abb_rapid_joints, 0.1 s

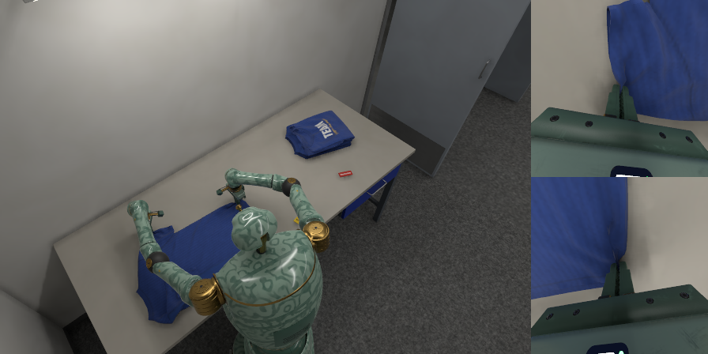R joints 92 19 -83 69 113 -108 -14, 611 -115 815, 0 -1 -100, 99 14 0, 3. L joints 80 25 -39 45 89 -124 -69, 667 347 816, -1 0 -100, -89 46 1, 3. Torso joints 218. Base. Camera -420 258 2342, 56 -30 -77, -50 -87 -3
T_ROB_R: MoveAbsJ [91.9,18.8,-83.3,69.2,112.9,-107.9,-13.9], vmax, fine, tool0;
T_ROB_R: g_MoveTo 3.3;
T_ROB_L: MoveAbsJ [79.6,24.8,-38.7,44.7,88.9,-124.0,-68.5], vmax, fine, tool0;
T_ROB_L: g_MoveTo 3.3;
Set_torso [217.9];
Set_base [0.0,0.0,0.0];

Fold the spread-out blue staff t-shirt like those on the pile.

T_ROB_R: MoveAbsJ [93.0,19.5,-83.4,70.7,114.5,-109.1,-12.5], vmax, fine, tool0;
T_ROB_R: g_MoveTo 5.4;
T_ROB_L: MoveAbsJ [80.0,26.7,-37.7,49.9,94.2,-131.2,-58.8], vmax, fine, tool0;
T_ROB_L: g_MoveTo 0.0;
